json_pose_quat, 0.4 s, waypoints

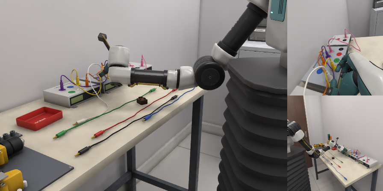R 573 -427 81, 65 -41 -64, -50 -87 4, 10, tips 17 29 107, 17 65 108, 6 43 74, -10 40 66, -22 39 60. Base. Camera 357 709 390, 5 -94 -33, -100 -5 -1
{"arm": {"position": [0.573, -0.427, 0.081], "rotation": [0.129, 0.877, -0.225, 0.405], "gripper": 0.010, "thumb": [0.017, 0.029, 0.107], "index": [0.017, 0.065, 0.108], "middle": [0.006, 0.043, 0.074], "ring": [-0.010, 0.040, 0.066], "little": [-0.022, 0.039, 0.060]}, "base": [0.000, 0.000, 0.000]}

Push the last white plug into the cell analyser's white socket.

{"arm": {"position": [0.552, -0.395, 0.088], "rotation": [0.078, 0.917, -0.079, 0.382], "thumb": [0.018, 0.029, 0.107], "little": [-0.021, 0.039, 0.060]}}
